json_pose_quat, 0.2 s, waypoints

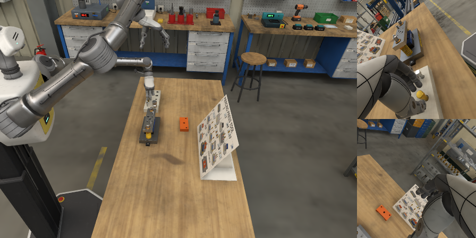R 659 130 573, 0 0 -100, 100 0 0, 104, tips 9 -10 133, 25 112 135, 7 113 135, -11 113 131. L 654 437 67, 1 0 -100, 0 100 0, 28, tips 15 -29 134, 25 -73 135, 7 -73 136, -11 -43 72. Base. Camera 495 -1002 1031, 20 75 -63, 97 -24 3
{"right": {"position": [0.659, 0.130, 0.573], "rotation": [0.000, 0.707, 0.707, -0.002], "gripper": 0.104, "thumb": [0.009, -0.010, 0.133], "index": [0.025, 0.112, 0.135], "middle": [0.007, 0.113, 0.135], "ring": [-0.011, 0.113, 0.131]}, "left": {"position": [0.654, 0.437, 0.067], "rotation": [0.003, 0.002, 1.000, 0.000], "gripper": 0.028, "thumb": [0.015, -0.029, 0.134], "index": [0.025, -0.073, 0.135], "middle": [0.007, -0.073, 0.136], "ring": [-0.011, -0.043, 0.072]}, "base": [0.000, 0.000, 0.000]}

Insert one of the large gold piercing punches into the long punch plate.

{"left": {"position": [0.655, 0.437, 0.063], "rotation": [0.004, 0.001, 1.000, 0.001]}}
